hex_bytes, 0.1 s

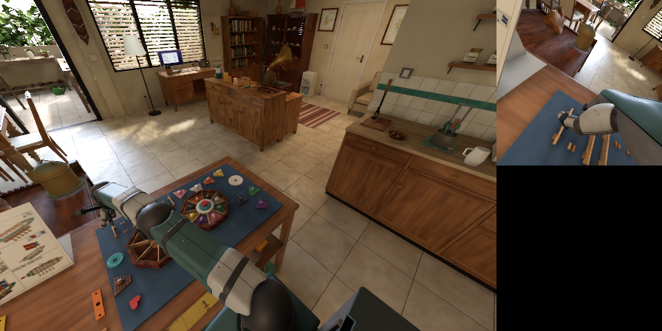R -616 719 493, 3 95 -31, -60 26 76, 0, tips 51 45 118, 20 45 119, 5 40 64. Base. Camera 1650, 0 61 79, 100 0 0

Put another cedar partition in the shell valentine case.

7FB80782E800800800FFF800800800800800800800800800800800800
